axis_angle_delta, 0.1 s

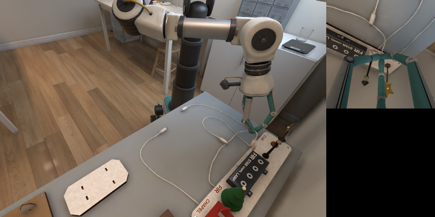R 592 23 72, 26 23 -94, -50 86 8, 0, tips 0 -5 200, 5 4 200, -4 5 201. Base. Camera 853 -349 473, -70 17 -70, 19 98 5

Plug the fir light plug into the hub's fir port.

position: 0.2 -0.2 0.9; rotation: -0.67 0.48 0.57 0.1; thumb: 0.0 0.9 -0.3; index: -0.9 -0.6 -0.4; middle: 0.9 -0.8 -0.5
base: 0.0 0.0 0.0
